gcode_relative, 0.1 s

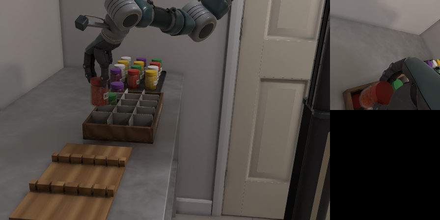R 563 94 169, 0 0 -100, 70 -71 0, 39, tips 15 19 124, 24 72 125, 6 74 126, -10 43 56, -22 42 51. Base. Camera 316 1021 446, 6 -93 -36, -100 -8 3

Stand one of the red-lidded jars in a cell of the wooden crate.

G91 G1 X0.7 Y-2.0 Z-4.1 A0.0 B0.0 C0.0 S24.2
